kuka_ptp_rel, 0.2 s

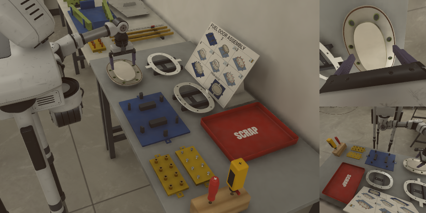R joints -93 98 84 85 83 97 96, 607 435 943, 0 0 -100, -100 -1 0, 110. Torso joints 587. Base. Camera 191 -951 1788, 33 71 -62, 91 -41 1

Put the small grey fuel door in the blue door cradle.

PTP_REL {A1 0.09, A2 0.00, A3 0.00, A4 0.26, A5 -0.02, A6 -0.03, A7 -0.35}
